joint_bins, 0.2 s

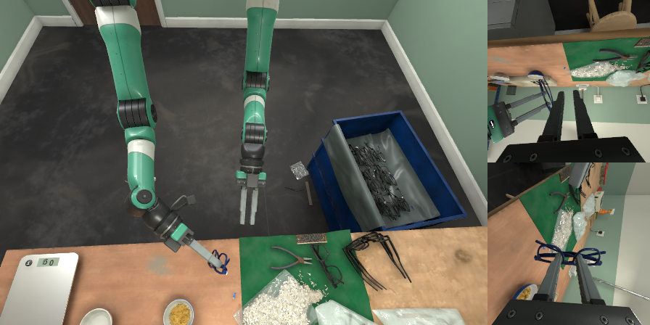R joints 8 42 47 56 -50 21, 632 -135 146, 72 54 -43, 33 28 90, 27. L joints -21 23 84 1 -46 5, 554 -18 142, 81 -32 -49, 32 94 -9, 17. Torso joints 247. Base. Camera 693 -107 806, -42 18 -89, 31 95 5

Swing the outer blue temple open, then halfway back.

128 129 119 152 128 131 62 121 145 104 121 122 137 53 128 128 128 128
